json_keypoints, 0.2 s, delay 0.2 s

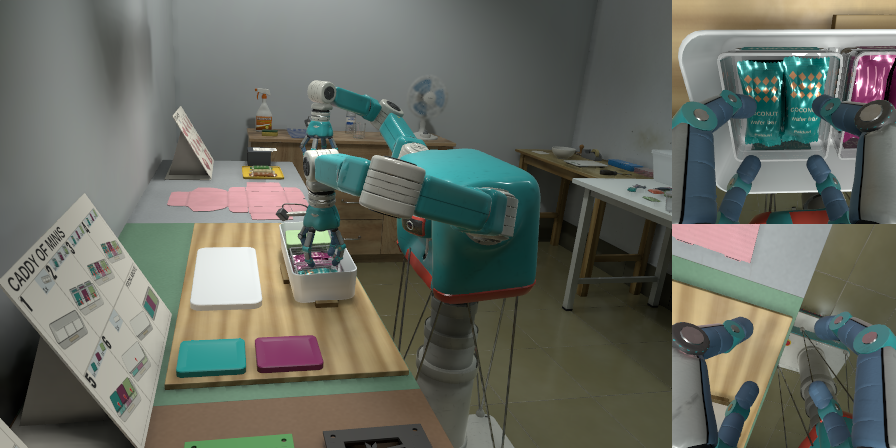R 332 -442 992, 1 0 -100, -90 43 0, 64, tips 0 -39 123, 38 0 123, 0 38 123, -39 0 123. L 394 138 881, -5 -6 -100, 73 -69 1, 60, tips 0 36 123, 36 0 123, 0 -36 123, -36 0 123. Base. Camera 569 1295 1323, -17 -94 -30, -99 16 5
{"right": {"points": [331.1, -442.5, 1112.4, 369.6, -460.0, 992.5, 294.0, -424.4, 992.2], "thumb": [0.0, -38.5, 122.8], "index": [38.3, 0.0, 123.4], "middle": [0.0, 38.5, 123.0], "ring": [-38.8, 0.0, 122.9]}, "left": {"points": [400.1, 144.4, 1000.4, 423.4, 110.3, 881.0, 365.6, 164.9, 880.5], "thumb": [0.0, 36.5, 123.4], "index": [35.8, 0.0, 123.3], "middle": [0.0, -36.4, 123.2], "ring": [-35.8, 0.0, 123.3]}, "base": [0.0, 0.0, 0.000]}

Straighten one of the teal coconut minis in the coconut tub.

{"right": {"points": [330.7, -442.3, 1112.6, 369.5, -459.9, 992.8, 293.3, -424.1, 992.4], "thumb": [0.0, -38.6, 122.7], "index": [38.8, 0.0, 123.3], "middle": [0.0, 39.1, 122.9], "ring": [-38.9, 0.0, 122.8]}, "left": {"points": [379.4, 145.2, 995.5, 413.5, 107.2, 880.2, 357.2, 159.9, 872.2], "thumb": [0.0, 35.3, 123.5], "index": [35.8, 0.0, 123.4], "middle": [0.0, -36.2, 123.3], "ring": [-35.9, 0.0, 123.4]}, "base": [-0.2, 0.0, 0.000]}
